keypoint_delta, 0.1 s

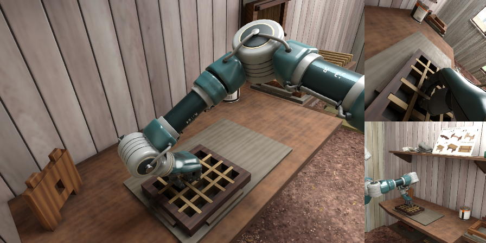R -38 507 464, 7 100 3, 72 -7 69, 6, tips 15 37 125, 24 58 125, 7 57 126, -10 43 56, -22 42 51. Base. Camera 544, -5 55 83, 100 9 0

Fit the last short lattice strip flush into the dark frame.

R500500500497500497503499503t500499500i500501500m500501500r500500500l500500500 B500500500
